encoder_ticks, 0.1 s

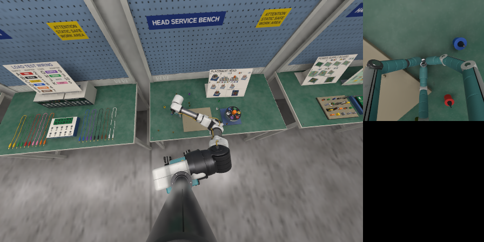R joints 36 26 -56 95 44 -96 48, 541 -127 14, 0 0 -100, 100 5 0, 8, tips 0 -11 199, 9 6 199, -8 5 199. Torso joints 481. Base. Camera 31 -21 1180, 35 -9 -93, -26 -96 0
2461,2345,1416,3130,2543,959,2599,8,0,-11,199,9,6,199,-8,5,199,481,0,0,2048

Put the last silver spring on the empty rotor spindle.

2464,2367,1437,3177,2562,922,2610,0,0,-5,197,1,1,196,0,0,196,481,0,0,2048
